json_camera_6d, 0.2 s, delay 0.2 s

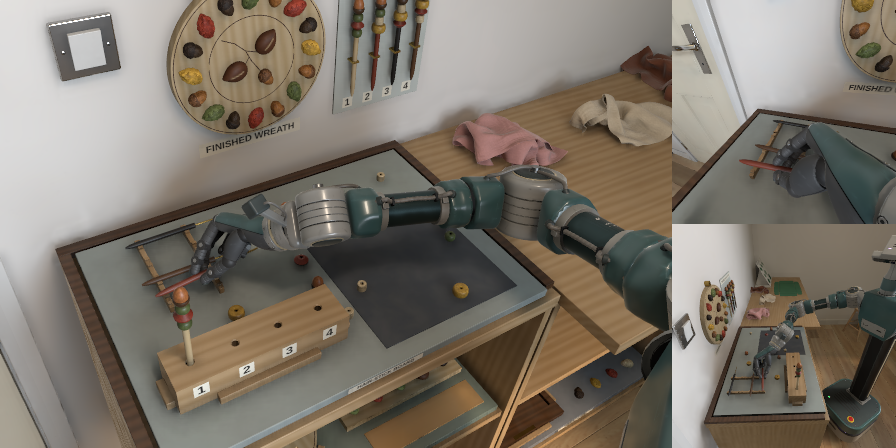R -201 72 983, -60 76 24, -55 -61 57, 3, tips 15 37 125, 24 54 126, 6 54 125, -10 41 58, -21 40 52. Base. Camera 785, 5 -74 -67
{"arm": {"position": [-0.201, 0.072, 0.983], "rotation": [-0.584, -0.212, -0.783, -0.546, -0.611, 0.573], "gripper": 0.003, "thumb": [0.015, 0.037, 0.125], "index": [0.024, 0.054, 0.126], "middle": [0.006, 0.054, 0.125], "ring": [-0.010, 0.041, 0.058], "little": [-0.021, 0.040, 0.052]}, "base": [0.000, 0.000, 0.000]}

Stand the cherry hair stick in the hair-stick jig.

{"arm": {"position": [-0.195, 0.058, 0.958], "rotation": [-0.476, 0.053, -0.878, -0.688, -0.645, 0.334], "gripper": 0.000, "thumb": [0.017, 0.048, 0.122], "index": [0.022, 0.047, 0.124], "middle": [0.006, 0.052, 0.124], "ring": [-0.010, 0.041, 0.057], "little": [-0.021, 0.040, 0.052]}, "base": [0.000, 0.000, 0.000]}
